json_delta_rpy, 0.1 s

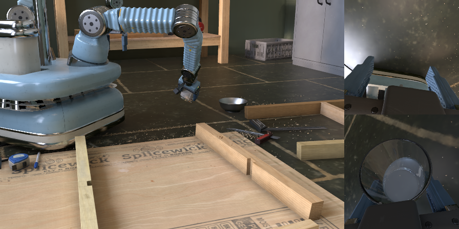R 535 -372 86, 64 36 -68, 5 -90 -43, 75. L 451 -9 305, 0 0 -100, 0 -100 0, 94. Camera -1192 -1176 523, 85 44 -28, 46 -89 -1

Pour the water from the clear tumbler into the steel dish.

{"right": {"position": {"x": 8.2, "y": -10.5, "z": 0.3}, "rotation": {"roll": 0.7, "pitch": 1.5, "yaw": -3.7}, "grip": 0.69}}
